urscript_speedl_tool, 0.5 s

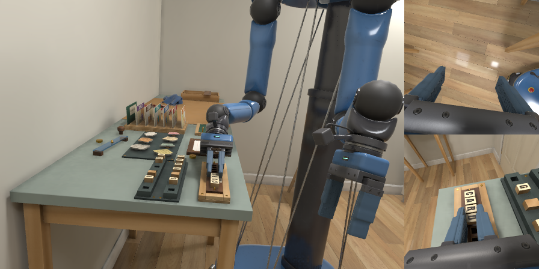R 57 303 771, -3 56 -82, -100 0 3, 21. L 268 262 474, -23 94 -23, -5 23 97, 94. Base. Camera 348, 2 25 97, 100 -7 0

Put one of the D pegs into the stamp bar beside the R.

speedl(in_tool([0.012, 0.000, -0.010, 0.00, 0.00, 0.01]), a=5) # right
rq_move(166) # right
speedl(in_tool([0.000, 0.000, 0.000, 0.00, 0.00, 0.00]), a=5) # left
rq_move(0) # left
set_base([0.000, 0.000, 0.000])
